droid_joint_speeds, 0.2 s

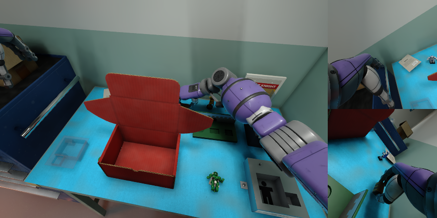R joints 67 24 -33 53 76 -61 -81, 636 -174 43, 30 2 -95, 26 96 10, 32, tips 15 22 124, 23 68 125, 6 68 125, -10 41 58. L joints 71 38 -8 99 43 -102 9, 564 316 321, 5 0 -100, -99 9 -5, 96, tips 15 12 123, 21 -106 124, 4 -106 125, -13 -107 122. Torso joints 469. Base. Head -8 47. Camera 147 -11 557, 68 -9 -73, -14 -99 0

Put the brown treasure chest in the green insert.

[0.02, 0.05, 0.00, 0.16, -0.03, -0.07, 0.15, 0.83, 0.000, 0.000, 0.000, 0.000, 0.000, 0.000, 0.000, 0.000, 0.000, 0.000, 0.004, -0.007, 0.00, 0.00, 0.00, 0.00, 0.00, 0.00, 0.00, 0.00, 0.000, 0.000, 0.000, 0.000, 0.000, 0.000, 0.000, 0.000, 0.000, 0.000, 0.000, 0.000, 0.000, 0.000, 0.000, 0.00, 0.00, 0.00]
